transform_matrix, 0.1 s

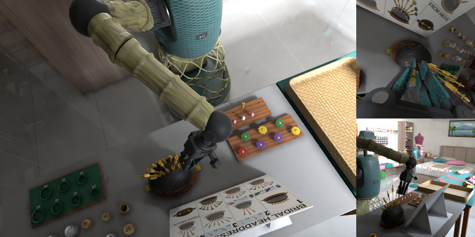R 814 -312 202, 1 -47 -88, 0 -88 47, 14. Base. Camera 1040 -317 1001, -44 4 -90, 35 93 -13
matrix: 1.000 0.002 0.005 0.814 0.004 -0.884 -0.467 -0.312 0.004 0.467 -0.884 0.202; gripper: 0.014
base: 0.000 0.000 0.000

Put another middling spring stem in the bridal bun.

matrix: 1.000 0.001 0.006 0.814 0.004 -0.884 -0.467 -0.312 0.005 0.467 -0.884 0.202; gripper: 0.026
